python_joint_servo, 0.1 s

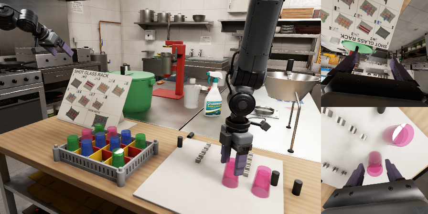R joints 55 74 -122 87 -24 -7 -28, 239 -536 927, 0 -1 -100, -77 -64 0, 61. L joints -29 56 -2 138 -13 -53 67, 423 309 1216, 77 0 -64, 0 100 0, 94. Torso joints 715. Base. Camera -406 -550 1307, 88 36 -31, 38 -92 3
right.servo_j([0.951, 1.286, -2.125, 1.511, -0.414, -0.114, -0.483])
right.gripper.move(0.061)
left.servo_j([-0.498, 0.981, -0.033, 2.403, -0.226, -0.929, 1.161])
left.gripper.move(0.094)
torso.move(0.715)
base.move(0.000, 0.000, 0.000)

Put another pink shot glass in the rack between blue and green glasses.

right.gripper.move(0.028)
